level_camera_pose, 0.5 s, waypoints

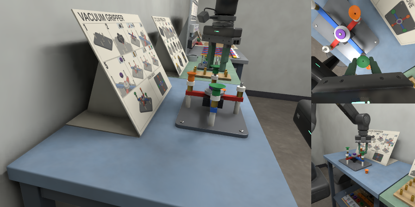R 203 133 703, 0 100 0, -63 0 78, 38. Camera 257, 2 36 93, 100 -5 0
R551533426500600500437500578038

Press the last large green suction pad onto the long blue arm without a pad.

R551536426500600500437500578033
